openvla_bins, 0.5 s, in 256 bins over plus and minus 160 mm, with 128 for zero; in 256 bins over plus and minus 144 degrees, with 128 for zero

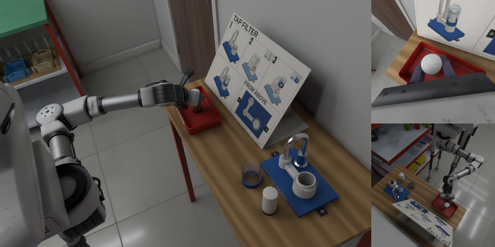R 40 -101 1156, 46 -5 88, 86 27 -43, 38. Camera 840, -14 -68 -72

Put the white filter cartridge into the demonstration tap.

128 128 127 128 128 128 168
